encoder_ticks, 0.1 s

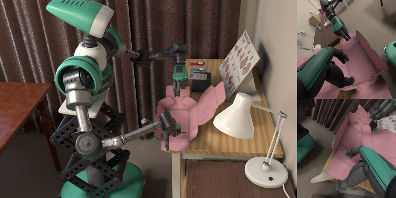R joints 27 50 -22 106 88 -81 -60, 435 -204 835, 1 3 -100, 6 100 3, 89, tips 15 -5 125, 23 98 126, 6 99 125, -10 41 66, -21 40 59. L joints 51 35 -34 107 81 -91 -35, 454 81 938, -1 0 -100, -6 100 0, 50, tips 15 -15 125, 23 -80 126, 6 -80 125, -10 -40 66, -21 -39 60. Torso joints 235. Base. Camera 560 -1391 1798, -15 84 -52, 99 14 -5
2359,2620,1799,3252,3044,1127,1370,89,15,-5,125,23,98,126,6,99,125,-10,41,66,-21,40,59,2625,2443,1658,3268,2965,1017,1644,50,15,-15,125,23,-80,126,6,-80,125,-10,-40,66,-21,-39,60,235,0,0,2048

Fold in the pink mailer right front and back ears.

2177,2733,1912,3355,3098,1211,1340,89,15,-5,125,23,98,125,6,99,125,-10,41,65,-21,40,59,2610,2409,1621,3253,2919,1055,1644,50,14,-15,124,24,-79,125,6,-79,125,-10,-40,66,-21,-39,60,235,0,0,2048
